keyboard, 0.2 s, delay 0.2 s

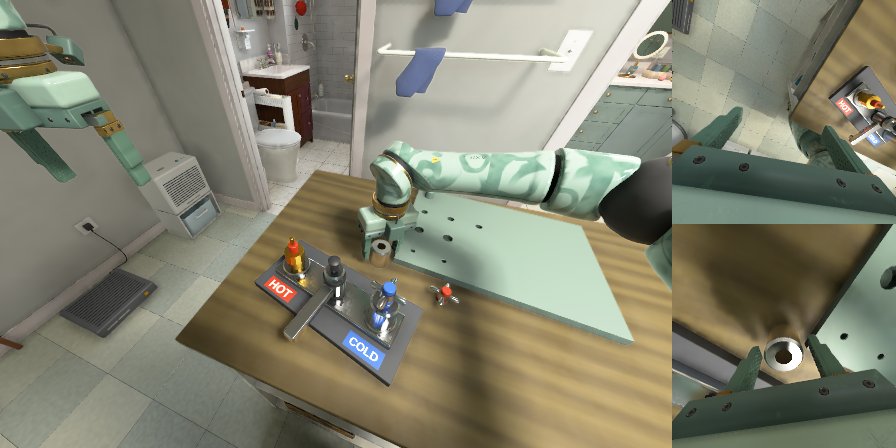R 105 402 339, 1 100 0, 96 -1 26, 64. L -339 168 284, 0 100 0, 100 0 -8, 110. Base. Camera 441, 0 69 73, 100 0 0

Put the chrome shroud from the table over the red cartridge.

R> x48
